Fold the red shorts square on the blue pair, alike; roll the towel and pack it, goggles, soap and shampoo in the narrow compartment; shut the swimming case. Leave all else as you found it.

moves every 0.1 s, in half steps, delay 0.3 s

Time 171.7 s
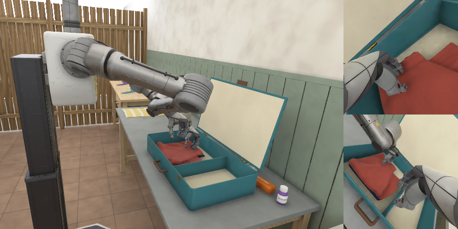C518 R512613517495600495576507564034t514526634i525576636m507576636r489576631e520537420 L539659580476597490410474464035t515474634i525423636m507423636r489424632e452562601

hold
R498498497502502499500 L498500501m500497501
R494492487502504499500 L497492502i501491501
R492484476500506500500 L496478500
R489478464502510499500 L496464500i501495500m500499501e503476517
R485476457502512499500 L496452500i500502500m500502500e501472521
R486478462501508497500 L490444499501500497500i499508499m500504499e498470527
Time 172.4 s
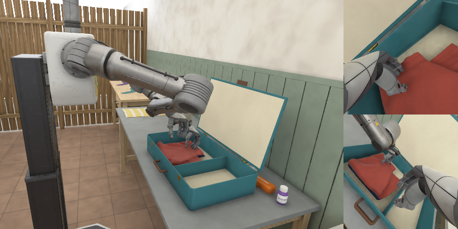C518 R512612514495600496578506562034t514526634i525576636m507576636r489576631e519536418 L539657580476597491410474464040t515474634i526416637m507421636r489424632e452561602

R487482468501506497500 L487442501501500494500i499509499e492468533
R489488474 L482446509501502494500
R491490478499504498500 L477446512501502494500
R491490478499504498500e496490486 L470448516502500496500
R492490479501504497500e496490486 L463450521502502496500
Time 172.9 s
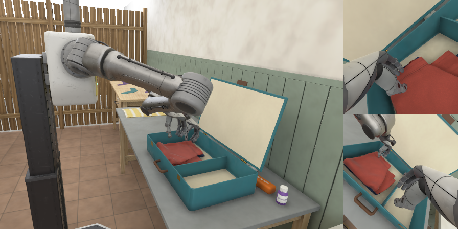C518 R509606504497600498583504556034t514526634i525576636m507576636r489576631e516534409 L537642582480598492409479464034t515474634i525424635m507424636r489424632e449553612

R493490481 L458450524501502494500
R491492482502504499500 L451452528501502494500
R490494485502504499500 L446454531501502494500
R493494488e501486497 L441454534501500494500
R495496492501502497500e516452518 L437456539502500496500
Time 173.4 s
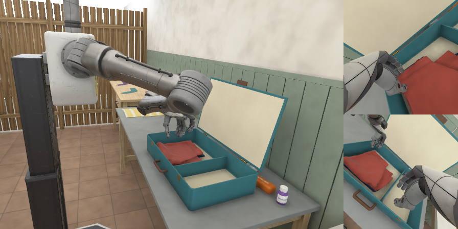C518 R507604499498600499585502553034t514526634i525576636m507576636r489576631e514533404 L526628588486599495407485465034t515474634i525424635m507424636r489424632e439546626

R496496493501504497500e527426535 L434462541502502496500
R497496495e523430537 L437468539501502497500
R495496496500502500500e517446534 L446474534501502497500
R498498497500502500500e510468524 L458480524501500497500
L472488515
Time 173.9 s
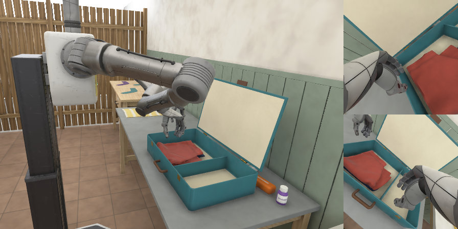C518 R506603497500600500586500551034t514526634i525576636m507576636r489576631e518521408 L511619598490599497407490466034t515474634i525424635m507424636r489424632e422538639

L485494507500500500500
hold
hold
hold
hold
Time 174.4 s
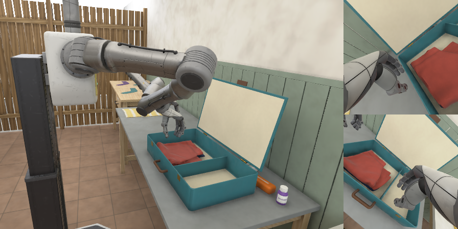C518 R506603496500600500587500550034t514526634i525576636m507576636r489576631e519517410 L505616602492600497406492466034t515474634i525424635m507424636r489424632e414535642

B500503500
B500508500
B500512499
B500516499
B499521499
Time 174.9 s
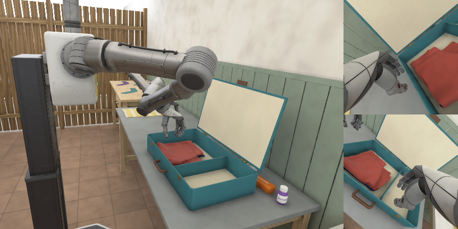C518 R506603497500600500586500550034t514526634i525576636m507576636r489576631e519517412 L505616603492600497406491466034t515474634i525424635m507424636r489424632e414535643

B499525499
B499528499
R496498500 B499532499
B499537499
B500540499
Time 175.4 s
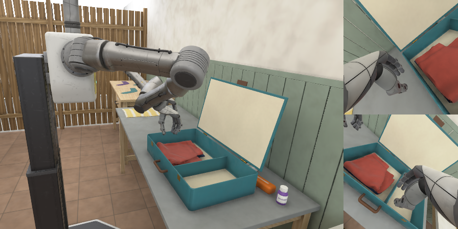C518 R500603509500600500587500550034t514526634i525576636m507576636r489576631e513517422 L500616615492600497406491466034t515474634i525424635m507424636r489424632e410535654

B499544499
B499547498
B499551498
B499554498
B498556498
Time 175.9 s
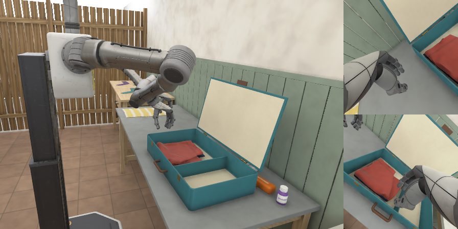C518 R492604528500600500587500549034t514526634i525576636m507576636r489576631e504517442 L492616634492600497406491467034t515474634i525424635m507424636r489424632e401535675

B499559498
L497498499 B499561498
B499564498
B498566498
B498568498
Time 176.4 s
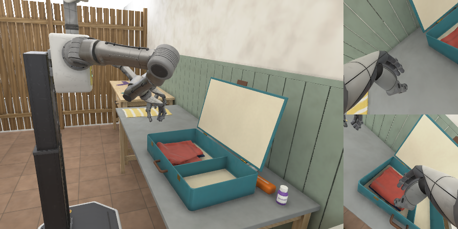C518 R478603559500600500587500549034t514526634i525576636m507576636r489576631e491517470 L479616665492600497406491467034t515474634i525424635m507424636r489424632e390535704

B498569498
B499571498
B499572497
B499573497
B498572498
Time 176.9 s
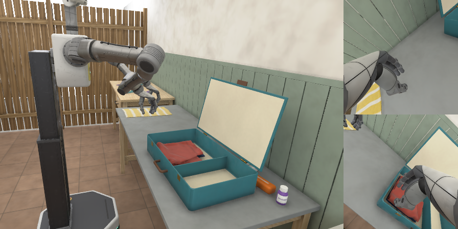C518 R463603593500600500588500548034t514526634i525576636m507576636r489576631e476517503 L465616699492600497406492468034t515474634i525424635m507424636r489424632e377535738

B498573498
B498573497
B499573497
B499572498
B498572498
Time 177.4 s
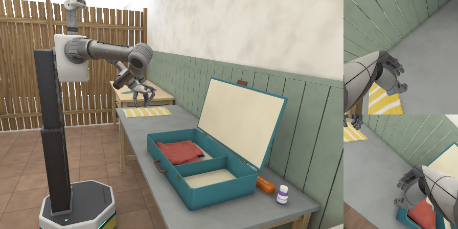C518 R450603626500600500588500547034t514526634i525576636m507576636r489576631e460517539 L453616731492600497405491469034t515474634i525424635m507424636r489424632e363535775

B498571497
B499569497
B499568498
B498566498
B498564498
